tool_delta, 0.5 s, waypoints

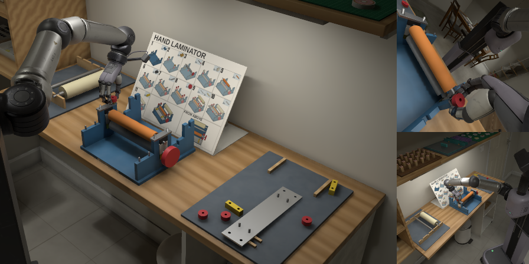R -259 779 1412, 0 100 0, -49 0 -87, 29, tips 13 18 104, 20 60 105, 5 60 105, -8 34 55. Base. Camera 1779, 1 54 84, 100 -2 0

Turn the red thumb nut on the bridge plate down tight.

R500500500499500488500t501500500i500500500m500500500r500500498 B500500500
